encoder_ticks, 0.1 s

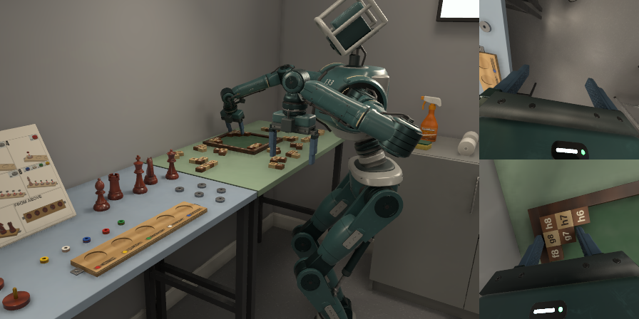R joints 94 56 -117 67 -97 85 132, 481 -529 835, -19 -35 -92, -87 48 0, 64. L joints 116 102 -92 125 -80 113 -95, 266 439 1013, 0 1 -100, -86 50 0, 110. Torso joints 347. Base. Camera 353 1590 1373, 5 -95 -31, -100 -6 2
3121,2684,716,2808,946,3010,3544,64,3373,3212,1006,3474,1134,3335,965,110,347,0,0,2048

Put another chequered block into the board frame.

3136,2690,719,2818,943,3025,3542,64,3373,3213,1006,3474,1133,3335,965,110,347,0,0,2048
